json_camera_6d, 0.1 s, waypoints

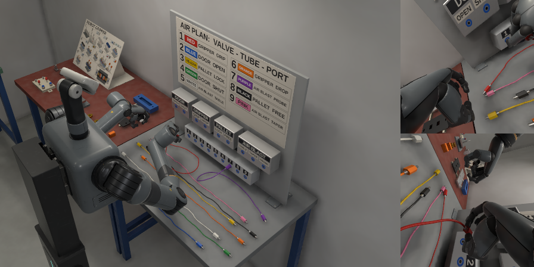R -110 16 2133, 51 32 80, -48 -67 57, 1, tips 15 33 107, 25 56 109, 6 45 63, -14 43 57. L -302 -42 2212, 1 77 63, -65 49 -58, 9, tips 17 -29 108, 25 -64 109, 6 -44 75, -13 -40 67. Base. Camera 1485, 0 -77 -63
{"right": {"position": [-0.110, 0.016, 2.133], "rotation": [-0.714, 0.674, 0.192, -0.477, -0.668, 0.571], "gripper": 0.001, "thumb": [0.015, 0.033, 0.107], "index": [0.025, 0.056, 0.109], "middle": [0.006, 0.045, 0.063], "ring": [-0.014, 0.043, 0.057]}, "left": {"position": [-0.302, -0.042, 2.212], "rotation": [0.761, 0.403, -0.509, -0.649, 0.487, -0.585], "gripper": 0.009, "thumb": [0.017, -0.029, 0.108], "index": [0.025, -0.064, 0.109], "middle": [0.006, -0.044, 0.075], "ring": [-0.013, -0.040, 0.067]}, "base": [0.000, 0.000, 0.000]}

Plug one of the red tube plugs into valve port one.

{"right": {"position": [-0.102, 0.023, 2.159], "rotation": [-0.731, 0.645, 0.221, -0.428, -0.686, 0.588], "gripper": 0.000, "thumb": [0.019, 0.046, 0.101], "index": [0.024, 0.044, 0.101], "middle": [0.006, 0.045, 0.064], "ring": [-0.014, 0.043, 0.057]}, "left": {"position": [-0.301, -0.042, 2.211], "rotation": [0.762, 0.401, -0.508, -0.648, 0.489, -0.585], "gripper": 0.010, "thumb": [0.017, -0.028, 0.107], "index": [0.026, -0.064, 0.109], "middle": [0.006, -0.044, 0.074], "ring": [-0.013, -0.040, 0.066]}, "base": [0.000, 0.000, 0.000]}
